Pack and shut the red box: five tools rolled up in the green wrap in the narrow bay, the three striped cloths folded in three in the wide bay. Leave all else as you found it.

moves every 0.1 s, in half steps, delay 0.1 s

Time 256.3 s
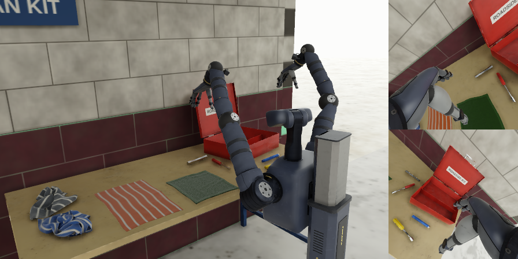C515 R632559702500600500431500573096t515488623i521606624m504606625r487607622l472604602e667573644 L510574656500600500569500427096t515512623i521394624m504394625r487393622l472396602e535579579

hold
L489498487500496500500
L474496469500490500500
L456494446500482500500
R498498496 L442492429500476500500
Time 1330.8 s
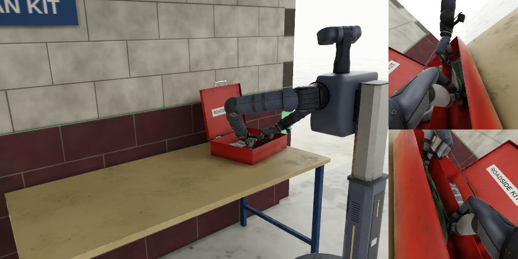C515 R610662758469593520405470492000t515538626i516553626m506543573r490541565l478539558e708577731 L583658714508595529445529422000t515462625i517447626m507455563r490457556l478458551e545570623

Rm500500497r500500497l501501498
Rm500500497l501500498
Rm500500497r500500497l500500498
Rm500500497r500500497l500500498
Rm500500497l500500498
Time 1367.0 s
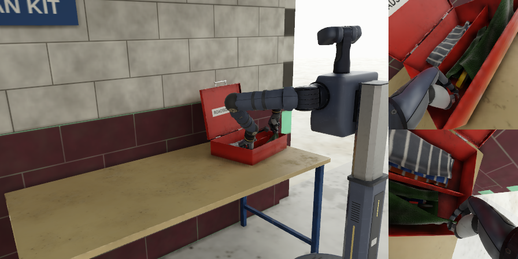C515 R631643756525589462469544584000t516539623i517555623m507545563r490543556l478542551e704577731 L577663703510599500530497405000t514463624i518451625m506457568r490459560l479460555e546566625

Li500498500
Li500498500
Li500498500
L500500500i500498500
L502500504i500498500
L506498506i500498500
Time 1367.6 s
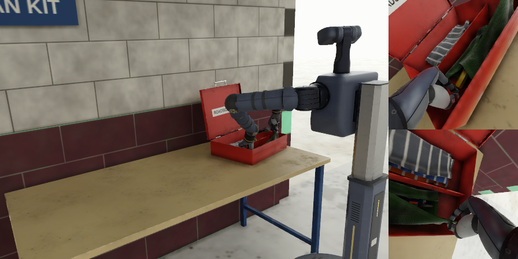C515 R631643756525589462469544584000t516539623i517555623m507545563r490543556l478542551e704577731 L577664704510599500530497405000t514462624i518451625m506457568r490459560l479460555e546566625

L507498509i500498500
L508498510t500497499i500498500
L508500510i500498500
L508500510i500498500
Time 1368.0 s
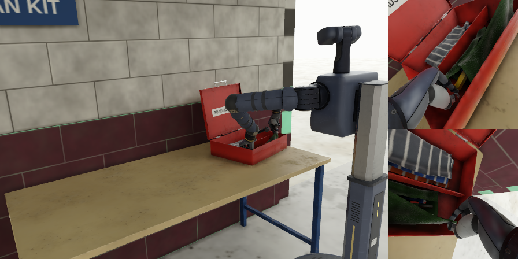C515 R631643756525589462469544584000t516539623i517555623m507545563r490543556l478542551e704577731 L579663705510599500530497405000t514463624i518451625m506457568r490459560l478460555e547567626

L507500509i500498500
L507498509i500498500
L507498509i500498500
L507498509i500498500
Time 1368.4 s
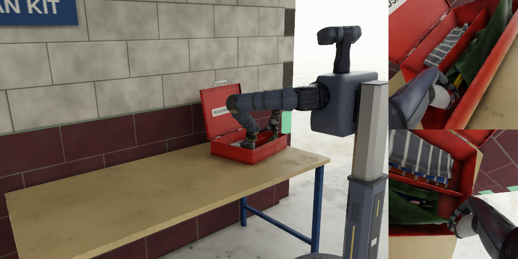C515 R631643756525589462469544584000t516539623i517555623m507545563r490543556l478542551e704577731 L580664707511599500530497405000t514463624i519451625m506457568r490459560l478460555e548567628

L508500510i500498500
L508500510i500498500
L508500507t500496499i500498500
L508500507i500498500
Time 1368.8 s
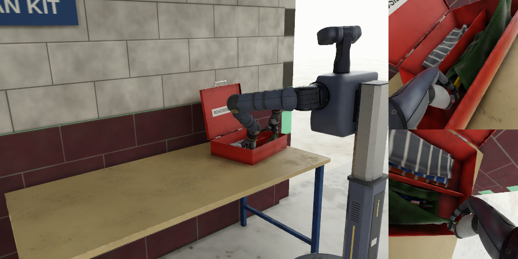C515 R631643756525589462469544584000t516539623i517555623m507545563r490543556l478542551e704577731 L582663709511599500530497405000t514463624i519451625m506457568r490459560l478460555e549568630

L507500509i500498500
L507498509i500498500
L508498510i500498500
L508500510i500498500
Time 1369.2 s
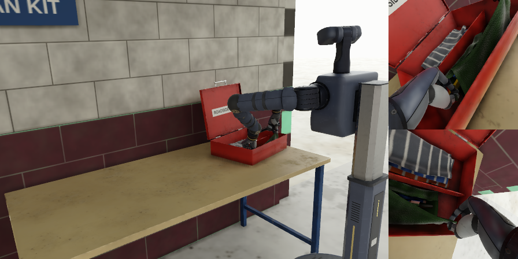C515 R631643756525589462469544584000t516539623i517555623m507545563r490543556l478542551e704577731 L583663711511599500530497405000t514462624i519451625m506457568r490459560l478460555e550568632

L507500509i500498500
L507498509i500498500
L506498506i500498500
Lt501493498i500502499
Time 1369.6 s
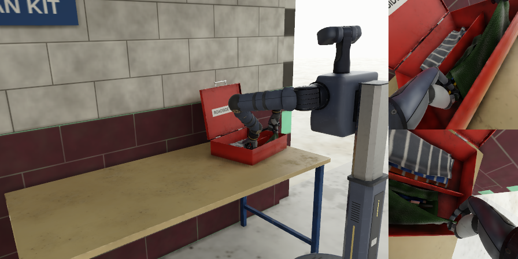C515 R631643756525589462469544584000t516539623i517555623m507545563r490543556l478542551e704577731 L585663713511599500530497405000t514462624i519451625m506457568r490459560l478460555e551568633

L502500501t502481493i502514493
Lt504471486i505525485m500499499r499499499l500499498
Lt505468485i506525484m500499498r499499498l501499498
Li506525485m500500497r500499497l501499498
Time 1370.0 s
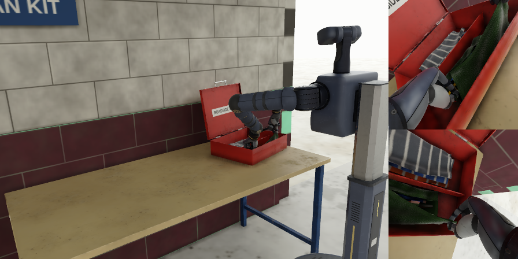C515 R631643756525589462469544584000t516539623i517555623m507545563r490543556l478542551e704577731 L585663713511599500530497405000t512460623i517454624m506456567r490458560l478460554e552568634

Lm500500497l500499498
L498498499r500499498
L498490496499498502500t508472487i506527484m500499498l500499498
L497482493498496503500r500499499
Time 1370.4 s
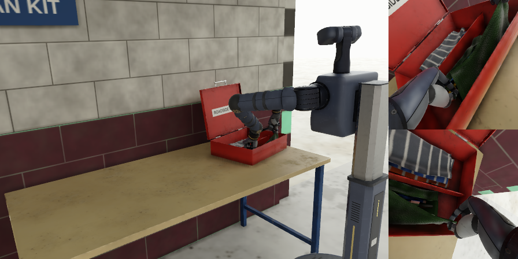C515 R631643756525589462469544584000t516539623i517555623m507545563r490543556l478542551e704577731 L585663713510599500530497405000t510457622i517452624m506456564r490457557l478458552e551568634

L498476492497494505500
L496474491498492508500t509474488i506526485e500474504
L492476490494488510500t508485494i503515493m500501504r500502502l501502502e504476509
L489482491492482514500t506501500i500497500m500502508r500504505l501502506e508478514
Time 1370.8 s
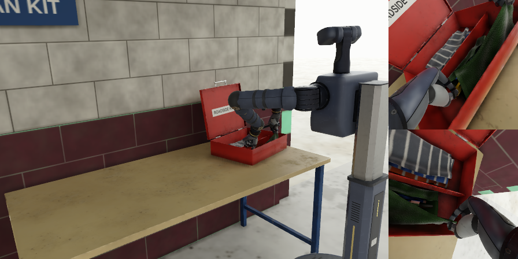C515 R631643756525589462469544584000t516539623i517555623m507545563r490543556l478542551e704577731 L584658711505600499536497407000t509456623i517452624m506455563r490457556l478458551e551564634

L486486492489478514500t505509501i499488501m500500507r500502508l501502508
L484488493489478514500t503508501m500500506
L484488493489476514500m500500504
L484488493489478514500i500498501m500500502r500500502l500500501
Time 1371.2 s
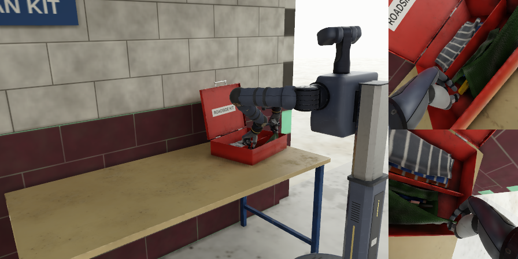C515 R631643756525589462469544584000t516539623i517555623m507545563r490543556l478542551e704577731 L580655709496600491551495414001t514464624i516441625m506456572r490460564l479461559e553561637

L487490495489480514500m500500501
L489492496492482514500m500500501
L491494495495488509500t501500500
L493496496497492505500
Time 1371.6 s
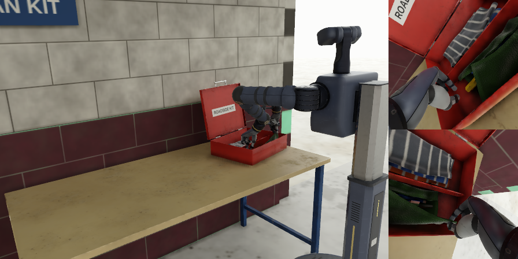C515 R631643756525589462469544584000t516539623i517555623m507545563r490543556l478542551e704577731 L577653708488598484563495423002t514466624i516440626m506456574r490460566l479461559e557559642

Lt500499500
Lt500499500i499501499
hold
hold
L499506502500498500500
